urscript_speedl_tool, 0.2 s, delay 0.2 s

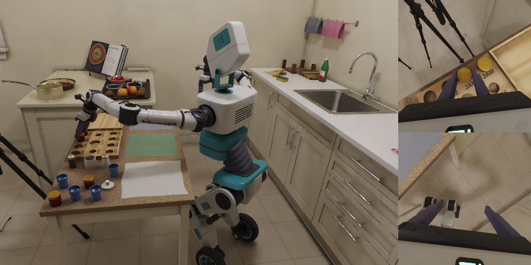R 80 604 1772, 0 100 0, 63 0 77, 128. L -612 685 1326, -44 89 10, 23 0 97, 42. Base. Camera 744, 2 44 90, 100 -4 0

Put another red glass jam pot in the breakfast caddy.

speedl(in_tool([0.000, 0.000, 0.000, 0.00, 0.00, 0.00]), a=5) # right
rq_move(0) # right
speedl(in_tool([-0.009, -0.001, 0.019, 0.00, 0.00, 0.00]), a=5) # left
rq_move(180) # left
set_base([0.000, 0.000, 0.00])
